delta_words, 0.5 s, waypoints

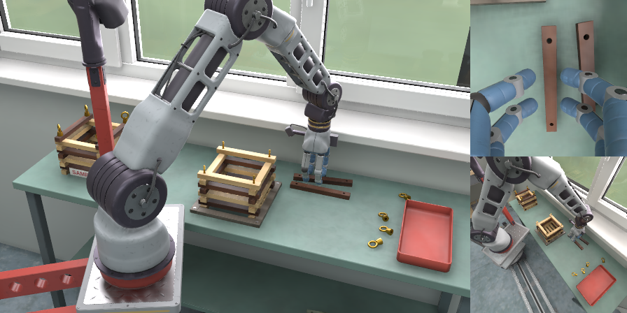R 221 807 1239, 0 100 1, 36 -1 93, 25, tips 18 -21 147, 18 20 146, -18 21 147, -18 -21 147. Base. Camera 1584, 0 52 86, 100 0 0

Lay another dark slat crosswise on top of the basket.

R right 1 down 42 away 2 open 1t500500500i500500500m500500500r500500500 B500500500
